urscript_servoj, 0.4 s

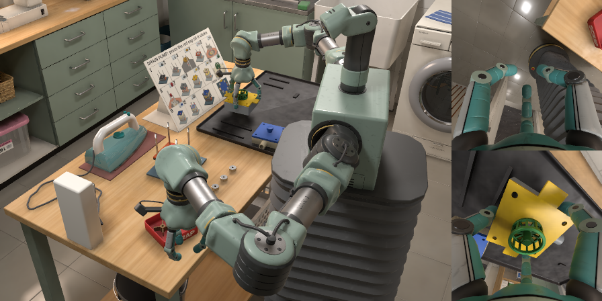R joints 87 74 -100 81 -117 93 -101, 448 -554 89, 0 0 -100, -16 -99 0, 108, tips 0 -57 147, 58 32 147, -55 30 147. L joints 117 82 -105 127 -121 119 -40, 336 401 226, 0 0 -100, 71 -70 0, 37, tips 0 27 146, 23 -13 146, -23 -13 146. Torso joints 432. Base. Camera 15 1153 1060, 23 -79 -57, -96 -28 0
servoj([1.5238, 1.2859, -1.7380, 1.4178, -2.0338, 1.6173, -1.7646]) # right
rq_move(61) # right
set_thumb([0.000, -0.057, 0.147]) # right
set_index([0.058, 0.032, 0.147]) # right
set_middle([-0.055, 0.030, 0.147]) # right
servoj([2.0351, 1.4286, -1.8364, 2.2091, -2.1139, 2.0835, -0.7016]) # left
rq_move(188) # left
set_thumb([0.000, 0.027, 0.146]) # left
set_index([0.023, -0.013, 0.146]) # left
set_middle([-0.023, -0.013, 0.146]) # left
set_torso([0.432])
set_base([0.000, 0.000, 0.0000])

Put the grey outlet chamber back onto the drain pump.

servoj([1.7185, 1.1372, -1.7012, 1.5814, -2.1265, 1.9120, -1.5886]) # right
rq_move(88) # right
set_thumb([0.000, -0.027, 0.143]) # right
set_index([0.010, 0.009, 0.140]) # right
set_middle([-0.007, 0.007, 0.137]) # right
servoj([2.0347, 1.4289, -1.8366, 2.2085, -2.1139, 2.0826, -0.7020]) # left
set_thumb([0.000, 0.026, 0.146]) # left
set_base([0.000, 0.000, 0.0001])
